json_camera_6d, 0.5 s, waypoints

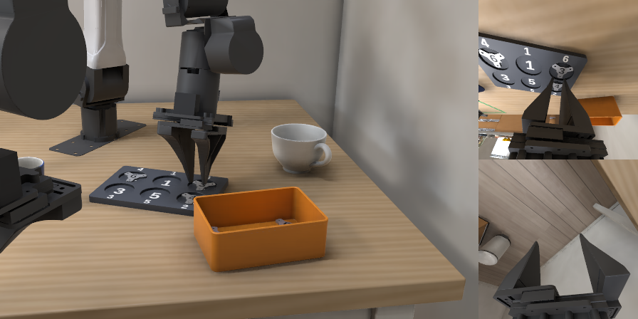R -215 89 410, -1 93 36, 46 -32 83, 75. L -58 23 865, -11 99 7, 97 12 -23, 18. Camera 363, 2 -93 -36
{"right": {"position": [-0.215, 0.089, 0.410], "rotation": [-0.888, -0.172, 0.426, 0.459, -0.319, 0.829], "gripper": 0.075}, "left": {"position": [-0.058, 0.023, 0.865], "rotation": [0.234, -0.044, 0.971, 0.967, 0.120, -0.227], "gripper": 0.018}}

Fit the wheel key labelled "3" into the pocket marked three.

{"right": {"position": [-0.215, 0.089, 0.410], "rotation": [-0.888, -0.172, 0.426, 0.459, -0.319, 0.829], "gripper": 0.075}, "left": {"position": [-0.057, 0.032, 0.867], "rotation": [0.235, -0.042, 0.971, 0.966, 0.117, -0.228], "gripper": 0.018}}
